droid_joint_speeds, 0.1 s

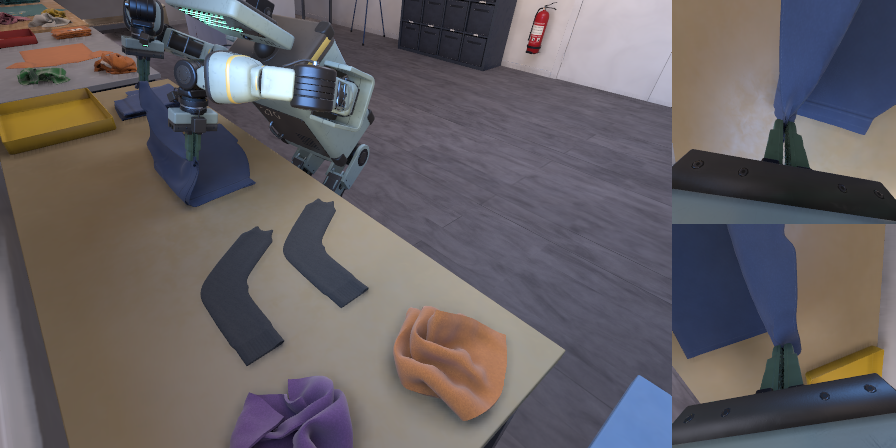R joints 155 64 -80 123 107 -107 162, 423 -301 233, 27 -5 -96, 95 -18 27, 3. L joints 151 32 -100 107 -81 82 -26, 526 108 141, 25 -4 -97, -95 17 -25, 5. Torso joints 279. Base. Camera 968 1003 626, -60 -52 -61, -66 75 0

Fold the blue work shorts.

[-0.09, -0.18, -0.05, -0.26, -0.15, 0.05, -0.10, 1.00, -0.04, -0.02, -0.02, -0.24, 0.00, 0.04, -0.13, 0.96, 0.000, -0.062, 0.004, -0.06]
